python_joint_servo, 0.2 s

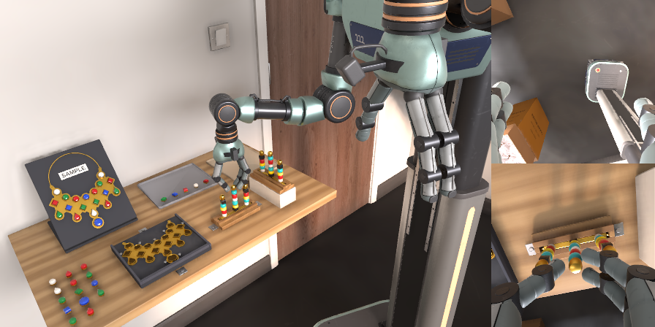R joints 1 -2 102 -2 -103 168, 423 -224 111, 0 0 -100, -98 -19 0, 17, tips 0 -17 146, 12 17 147, -12 17 146. L joints 16 99 128 -73 97 -52, 349 385 495, 0 0 -100, 0 -100 0, 126, tips 0 75 145, 12 -74 147, -12 -74 147. Torso joints 896. Base. Camera 630 745 739, -22 -84 -49, -95 29 -8
right.servo_j([0.020, -0.041, 1.772, -0.038, -1.790, 2.940])
right.gripper.move(0.017)
right.move_thumb(0.000, -0.017, 0.146)
right.move_index(0.012, 0.017, 0.147)
right.move_middle(-0.012, 0.017, 0.146)
left.servo_j([0.282, 1.732, 2.243, -1.270, 1.694, -0.903])
left.gripper.move(0.126)
left.move_thumb(0.000, 0.075, 0.145)
left.move_index(0.012, -0.074, 0.147)
left.move_middle(-0.012, -0.074, 0.147)
torso.move(0.896)
base.move(0.000, 0.000, 0.000)

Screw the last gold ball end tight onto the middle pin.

right.servo_j([0.020, -0.046, 1.773, -0.044, -1.792, 2.677])
right.move_middle(-0.012, 0.016, 0.146)
left.servo_j([0.283, 1.730, 2.243, -1.271, 1.696, -0.903])
